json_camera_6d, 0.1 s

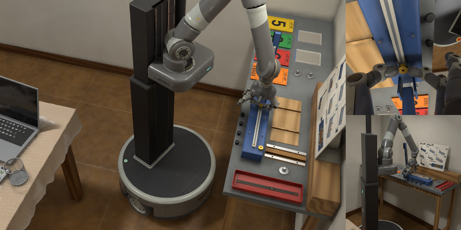R 419 -44 1979, 6 56 83, -87 -37 31, 17, tips 0 -21 157, 30 99 175, 0 19 159, -30 97 176. Base. Camera 1495, 2 -67 -74
{"arm": {"position": [0.419, -0.044, 1.979], "rotation": [-0.480, 0.744, -0.465, -0.875, -0.368, 0.315], "gripper": 0.017, "thumb": [0.000, -0.021, 0.157], "index": [0.030, 0.099, 0.175], "middle": [0.000, 0.019, 0.159], "ring": [-0.030, 0.097, 0.176]}, "base": [0.000, 0.000, 0.000]}

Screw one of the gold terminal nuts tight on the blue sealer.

{"arm": {"position": [0.419, -0.043, 1.981], "rotation": [-0.023, 0.843, -0.538, -1.000, -0.030, -0.004], "gripper": 0.019, "thumb": [0.000, -0.023, 0.157], "index": [0.030, 0.112, 0.166], "middle": [0.000, 0.020, 0.159], "ring": [-0.030, 0.111, 0.166]}, "base": [0.000, 0.000, 0.000]}
